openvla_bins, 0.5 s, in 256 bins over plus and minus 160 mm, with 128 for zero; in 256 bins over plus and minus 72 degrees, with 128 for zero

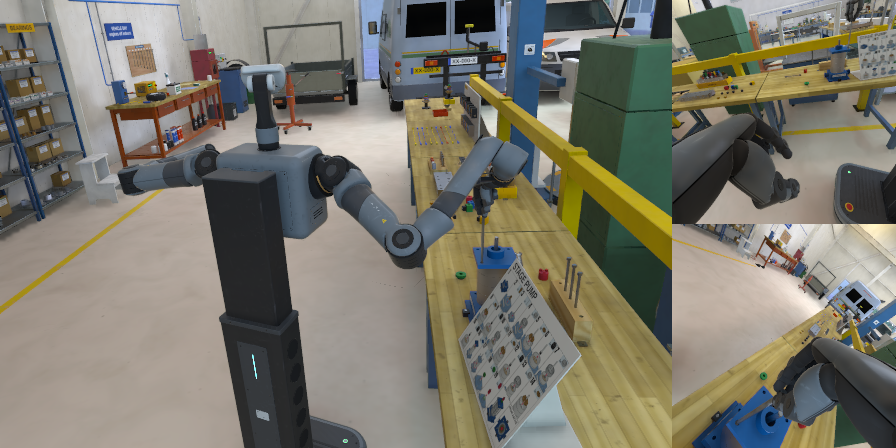R 428 -36 1441, 8 88 46, -16 -45 88, 2, tips 17 36 123, 24 54 124, 6 55 124, -14 43 56. L -395 -69 1948, 17 98 -4, -96 16 -22, 15, tips 17 -24 124, 25 -69 125, 6 -44 75, -13 -40 67. Base. Camera 933, -7 -92 -38

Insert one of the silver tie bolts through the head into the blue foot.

134 192 154 128 128 128 0 128 128 128 128 128 128 128 128 128 128 128 128 128 128 128 128 128 128 42 128 128 128 128 128 128 128 128 128 128 128 128 128 128 128
